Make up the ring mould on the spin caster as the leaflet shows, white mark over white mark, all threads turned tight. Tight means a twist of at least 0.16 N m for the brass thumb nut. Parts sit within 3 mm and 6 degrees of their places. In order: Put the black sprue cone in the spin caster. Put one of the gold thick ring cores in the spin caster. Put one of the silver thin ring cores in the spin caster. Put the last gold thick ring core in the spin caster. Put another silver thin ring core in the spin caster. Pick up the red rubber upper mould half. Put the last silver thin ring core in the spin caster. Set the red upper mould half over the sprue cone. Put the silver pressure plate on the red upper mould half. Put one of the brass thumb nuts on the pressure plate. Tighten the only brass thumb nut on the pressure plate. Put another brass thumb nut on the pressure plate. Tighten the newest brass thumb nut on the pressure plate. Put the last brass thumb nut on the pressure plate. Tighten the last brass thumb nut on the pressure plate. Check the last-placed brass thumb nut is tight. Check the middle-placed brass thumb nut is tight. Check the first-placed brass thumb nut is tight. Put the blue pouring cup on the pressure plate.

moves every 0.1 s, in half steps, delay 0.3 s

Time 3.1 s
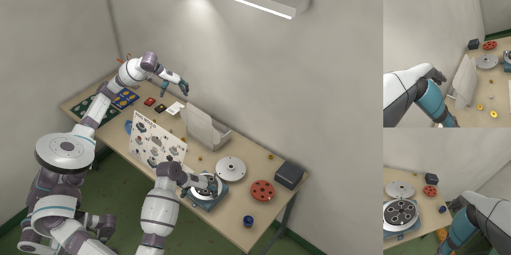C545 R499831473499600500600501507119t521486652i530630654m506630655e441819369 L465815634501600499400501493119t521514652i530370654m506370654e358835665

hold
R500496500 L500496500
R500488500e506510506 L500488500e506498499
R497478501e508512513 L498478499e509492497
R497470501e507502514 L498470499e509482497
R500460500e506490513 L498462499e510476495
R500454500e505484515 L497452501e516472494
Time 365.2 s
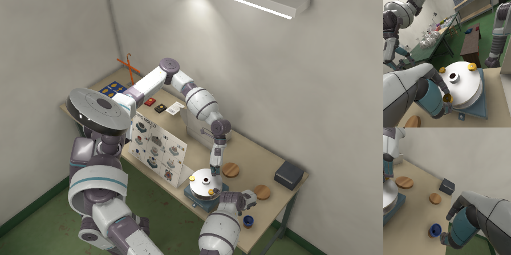C545 R554857468500600499577500563022t521529653i522588655m509554593e488789347 L522868534500600500510500599010t517463653i527421655m509445588e459781642

Lt500482498i501516497
Lt502482498i499515496
Lt497496499i503502499
Lt496499500i505499500
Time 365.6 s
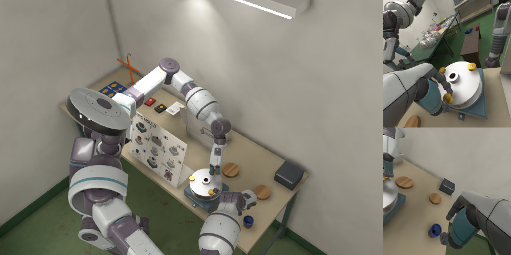C545 R553857468500600499577500563022t521529653i522588655m509554593e488789347 L521868534500600500510500599002t506458654i537427655m509445588e459780642

Lt497501500i504497500
Lt501504500i499495500
Lt509508500i492491500
Lt515510500i485491500
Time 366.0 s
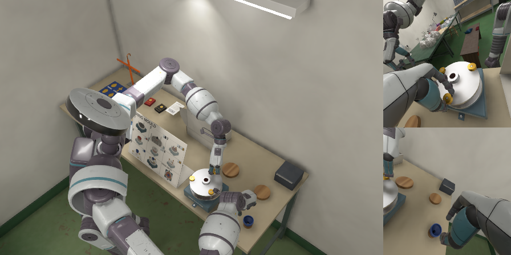C545 R554858468500600499577500563022t521529653i522588655m509554593e488789347 L522868534500600500510500599001t502458654i542427655m509445588e459781642

Lt515507500i485494500
Lt510500499i491501499
Lt505492498i497508498
Lt503486497i501514497
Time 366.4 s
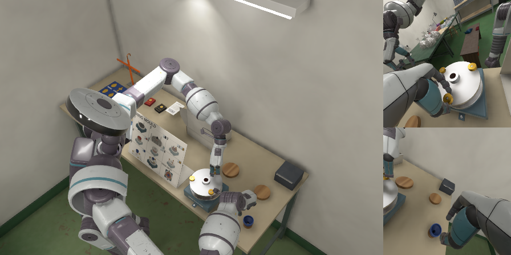C545 R554857468500600499577500563022t521529653i522588655m509554593e488789347 L522868534500600500510500599015t517467654i527417655m509445588e459781642

Lt499486497i501514497
Li502514497
Lt497486497i503514497
Lt498485497i505514497
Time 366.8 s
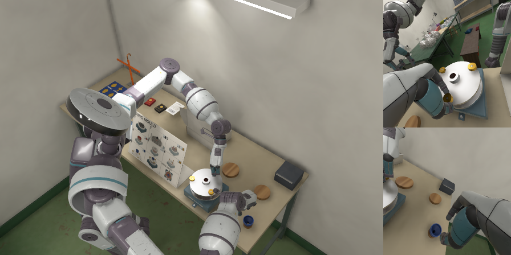C545 R554858468500600499577500563022t521529653i522588655m509554593e488789347 L522868534500600500510500599011t520464653i524420654m509445588e459781642

Lt497484497i505514496
Lt498483497i505515496
Lt498483497i504515496
Lt500483498i503516496
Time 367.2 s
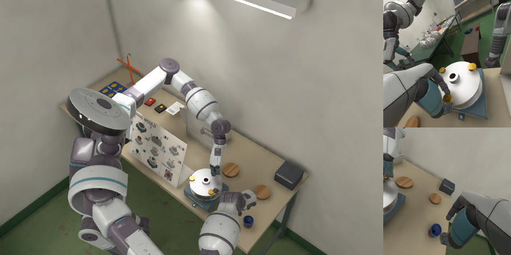C545 R554857468500600499577500563022t521529653i522588655m509554593e488789347 L521868534500600500510500599009t514463653i529422655m509445588e459781642

Lt502483498
Lt497496500i503503500
Lt496499500i504499500
Lt496501500i505498500
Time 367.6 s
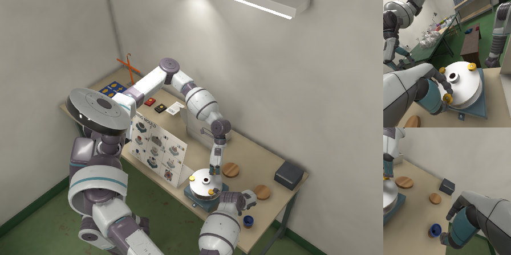C545 R554857468500600499577500563022t521529653i522588655m509554593e488789347 L522868534500600500510500599000t506457653i537428654m509445588e459780642

Lt499503500i501496500
Lt506507500i495493500
Lt513510500i487491500
Lt516509500i484492500
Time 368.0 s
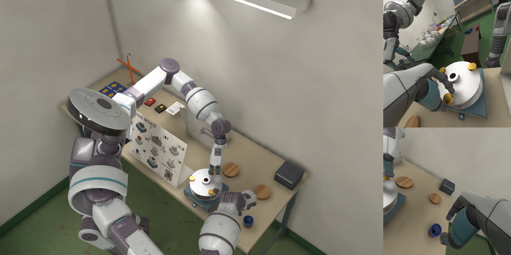C545 R554858468500600499577500563022t521529653i522588655m509554593e488789347 L522868534500600500510500599002t502458653i542426655m509445588e459781642

Lt512504500i488498500
Lt507495499i495505499
Lt504488498i500512498
Lt502485497i501514497
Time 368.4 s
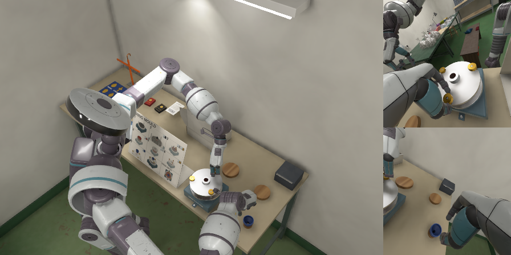C545 R554858468500600499577500563022t521529653i522588655m509554593e488789347 L522868534500600500510500599016t519467653i525416655m509445588e459781642

Lt499487497i502513497
Lt498487497i503513497
Lt497487497i504513497
Lt497485497i505514496
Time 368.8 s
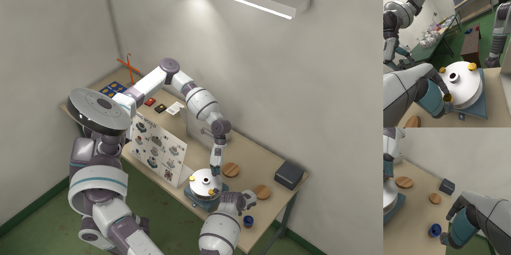C545 R554858468500600499577500563022t521529653i522588655m509554593e488789347 L522868534500600500510500599010t520463653i524421654m509445588e459781642

Lt497484497i505514496
Lt497483497i504515496
Lt498483498i503515497
Lt500483498i501515496
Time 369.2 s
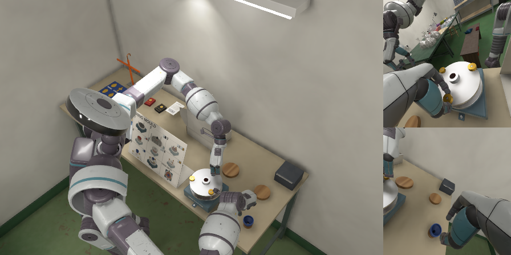C545 R554858468500600499577500563022t521529653i522588655m509554593e488789347 L522868534500600500510500599008t514462653i530422655m509445588e459781642

Lt503483498i500515496
Lt497497500i504501500
Lt495500500i505498500
Lt497502500i503497500
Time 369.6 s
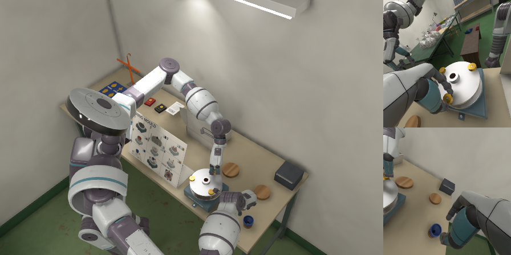C545 R554858468500600499577500563022t521529653i522588655m509554593e488789347 L522868534500600500510500599000t506457653i537428655m509445588e459780642

Lt503506500i498494500
Lt510509500i490491500
Lt516509500i485491500
Lt515505500i486495500
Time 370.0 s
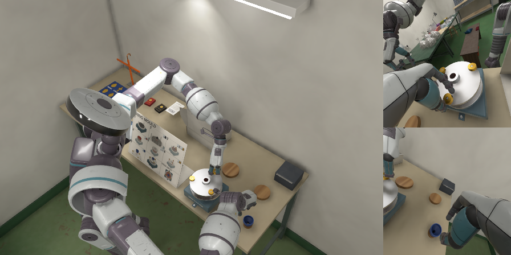C545 R554858468500600499577500563022t521529653i522588655m509554593e488789347 L522868534500600500510500599003t503459654i541425655m509445588e459781642

Lt509499499i492502499
Lt505491498i498510498
Lt502486497i501514497
Lt499486497i502514497
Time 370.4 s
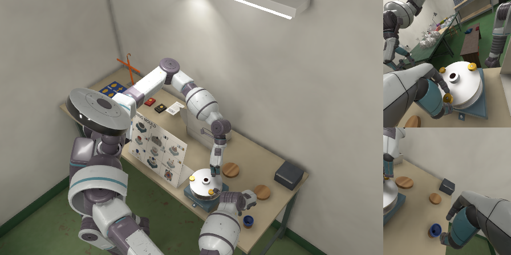C545 R554858468500600499577500563022t521529653i522588655m509554593e488789347 L522868534500600500510500599014t520466653i524417655m509445588e459781642

Lt498487497
Lt498487497i504513497
Lt497486497i505513497
Lt496484497i505514496
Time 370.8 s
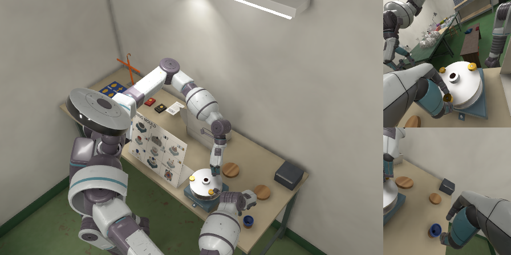C545 R554858468500600499577500563022t521529653i522588655m509554593e488789347 L522868534500600500510500599010t519464653i524421654m509445588e459781642

Lt497483497i505515496
L500502500t498482497i504515496
Lt499482498i502516497
Lt502482498i500515496
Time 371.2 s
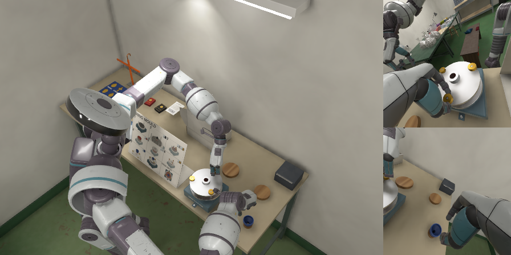C545 R554858468500600499577500563022t521529653i522588655m509554593e488789347 L522868534500600500510500599008t512462653i532423655m509445588e459781642

Lt497496500i503503500
Lt496499500i504499500
Lt496500500i504497500
Lt500503500i500495500
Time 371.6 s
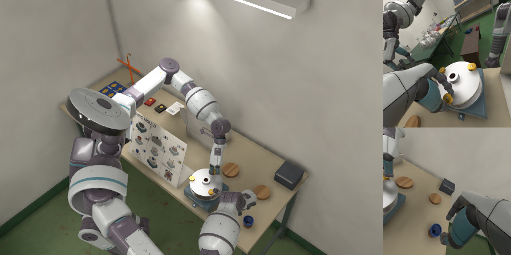C545 R553857468500600499577500563022t521529653i522588655m509554593e488789347 L521868534500600500510500599000t505458654i539428655m509445588e459780642

Lt507507500i493492500
Lt514509500i486491500
Lt516508499i485493500
Lt512502499i490499500
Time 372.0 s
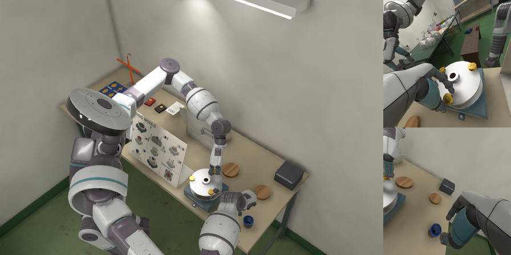C545 R554858468500600499577500563022t521529653i522588655m509554593e488789347 L522868534500600500510500599006t504460654i539423655m509445588e459781642

Lt506494498i496507498
Lt503487498i500513498
Lt502485497i501514497
Lt499486497i502514497
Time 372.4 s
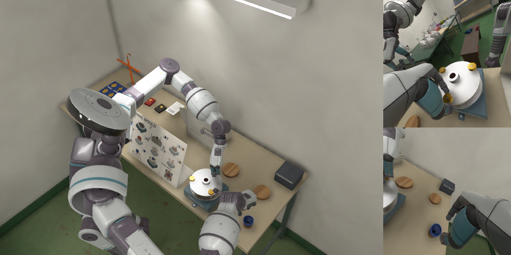C545 R554858468500600499577500563022t521529653i522588655m509554593e488789347 L522868534500600500510500599013t520466653i524418655m509445588e459781642

Lt498486497i503514496
Lt497485497i504514496
Lt496484497i505515496
Lt495483497i505515496
Lt495482497i505516496
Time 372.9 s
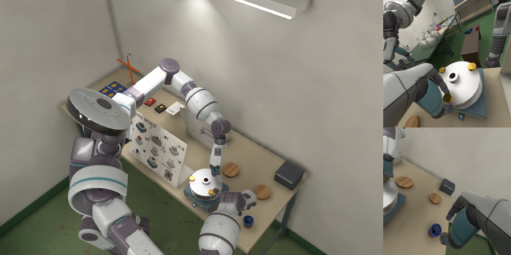C545 R554857468500600499577500563022t521529653i522588655m509554593e488789347 L522868534500600500510500599011t519464653i526420655m509445588e459781642

Lt498482497i504516496
Lt499482497i502516496
Li499515496
Lt500490499i499508498
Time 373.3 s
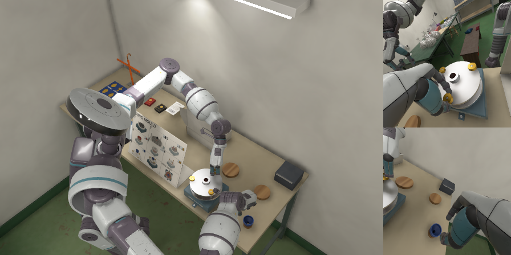C545 R554858468500600499577500563022t521529653i522588655m509554593e488789347 L522868534500600500510500599005t511460654i535425655m509445588e459781642

Lt496496499i502502499
Lt493499499i504498500
Lt496501499i502496500
Lt504506499i495492500
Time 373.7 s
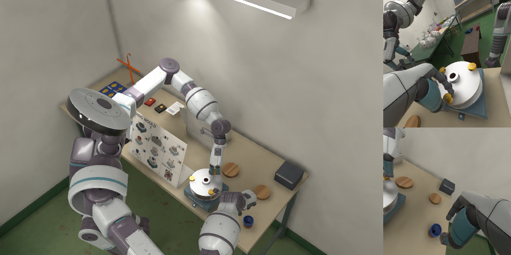C545 R554858468500600499577500563022t521529653i522588655m509554593e488789347 L522868534500600500510500600002t507458654i539428655m509445588e459781642

Lt512509500i487491500
Lt516509500i484492500
Lt498499500i501501500
Lt502500500i498500500m500500503
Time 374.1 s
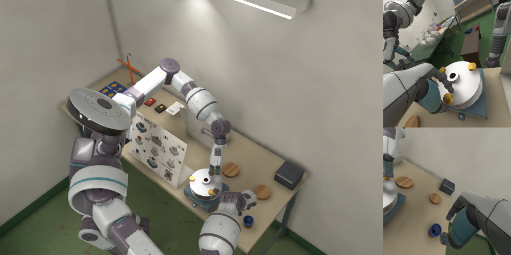C545 R554858468500600499577500563022t521529653i522588655m509554593e488789347 L522868534500600500510500599010t509463653i535420655m509445588e459781642

Lt506502500i495499500m500500505
Li492497500
Lt506503499
Lt502502500i498498500
